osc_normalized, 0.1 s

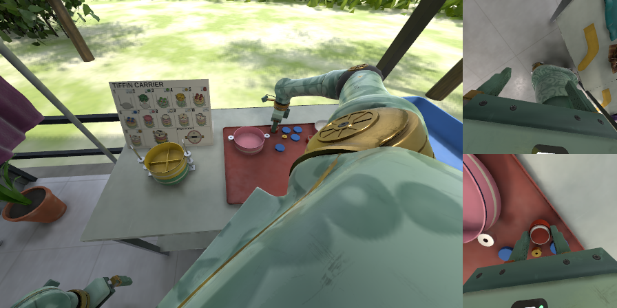R 332 -671 841, 0 0 -100, 30 -96 0, 43. L 343 217 769, 0 0 -100, 0 -100 0, 110. Base. Head -50 52. Camera 109 -58 1385, 40 -47 -78, -76 -65 0

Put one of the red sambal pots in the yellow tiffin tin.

[0.012, 0.066, 0.094, 0.000, 0.000, 0.000, 0.29, 0.000, 0.000, 0.000, 0.000, 0.000, 0.000, -1.00, 0.000, 0.000, 0.000, 0.000, 0.000]
